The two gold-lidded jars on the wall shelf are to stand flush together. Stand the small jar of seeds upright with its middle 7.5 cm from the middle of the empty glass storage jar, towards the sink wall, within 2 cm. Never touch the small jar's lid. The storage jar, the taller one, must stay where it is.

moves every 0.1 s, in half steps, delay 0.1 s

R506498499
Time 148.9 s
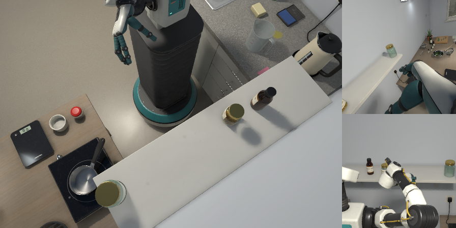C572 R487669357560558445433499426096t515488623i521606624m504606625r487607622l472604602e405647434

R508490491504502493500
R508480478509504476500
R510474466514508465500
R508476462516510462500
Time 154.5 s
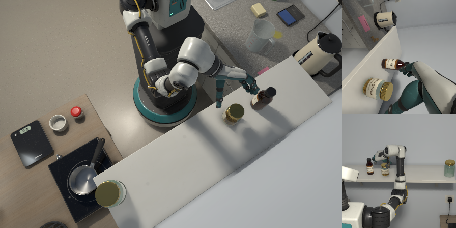C572 R563678320532572438589500546096t515488623i521606624m504606625r487607622l472604602e504712349

R500498503
hold
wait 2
R502494507
R502492507
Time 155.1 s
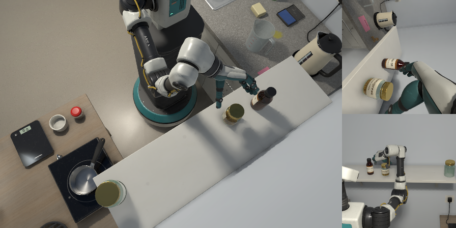C572 R563678320532572438589500546096t515488623i521606624m504606625r487607622l472604602e504712349

hold
hold
hold
R501518498
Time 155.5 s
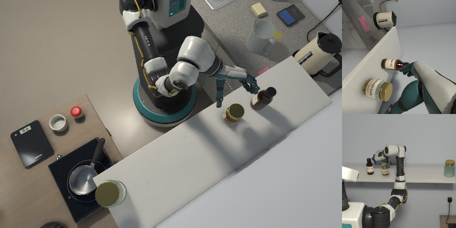C572 R563677320532572438589500546096t515488623i521606624m504606625r487607622l472604602e504712349

R504540493
R508562484
R511564481
R512562479
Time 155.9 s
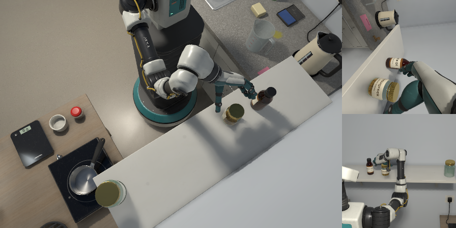C572 R564686318532572438589500546096t515488623i521606624m504606625r487607622l472604602e503717350

R513552482
R510542485
R508530491
R504516495
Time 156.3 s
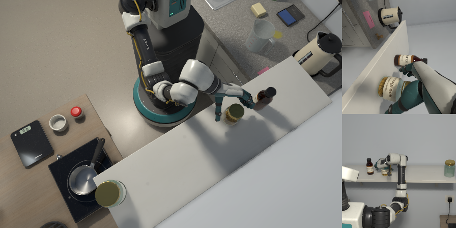C572 R566696314532572438589500546096t515488623i521606624m504606625r487607622l472604602e501725352

hold
hold
hold
Rt502508501m500487501
Rt503516503i501489503
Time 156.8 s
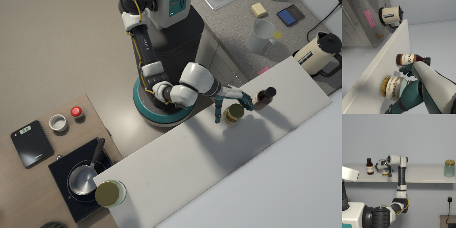C572 R566698313532572438589500546096t515488623i521606624m504606625r487607622l472604602e500727353

Rt504525503i502487504m499487501
Rt503525501i501487503m499488500
Rt502521499i500486502m500489500
Rt502518497i499486501m500490500
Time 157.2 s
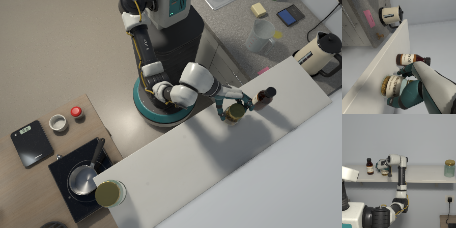C572 R566698313532572438589500546059t519516626i523591628m503588626r487607622l472604602e500727353

Rt502517496i499487501m500490500
Rt501519496i499486500m501490499
Rt500521496
Rt500523496m501491499
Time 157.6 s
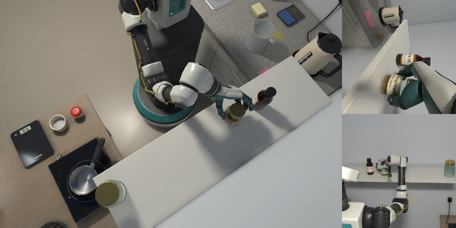C572 R566698313532572438589500546054t521517625i522586629m503586627r487607622l472604602e500727353

hold
hold
R488482495
R473466485501504498500
R449460471501512498500
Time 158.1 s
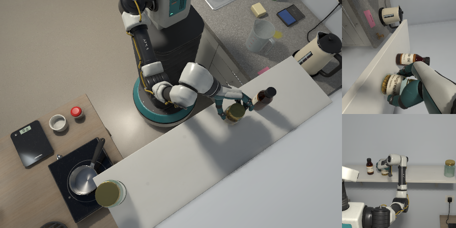C572 R565696312532572438589500546053t521518626i522587628m503586627r487607622l472604602e500726353

R432468459500520500500
R416480448500528500500
R409488443498530499500
R404494441498530499500
